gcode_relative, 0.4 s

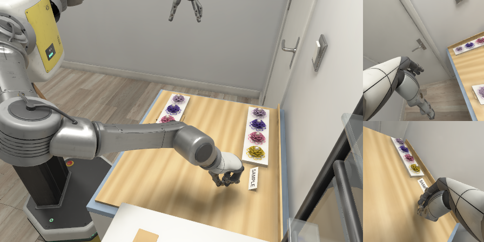R 699 -483 67, 1 0 -100, 97 26 0, 7, tips 17 38 134, 26 62 135, 7 61 136, -11 44 66. L 643 188 336, 0 0 -100, -100 0 0, 104, tips 9 10 133, 25 -112 135, 6 -113 135, -11 -113 131. Base. Camera 524 -952 702, 8 77 -64, 100 -9 1

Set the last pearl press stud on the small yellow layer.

T1 G91 G1 X-44.8 Y66.6 Z8.7 A0.0 B0.0 C0.0 S0.0
T2 G91 G1 X-0.3 Y0.2 Z0.2
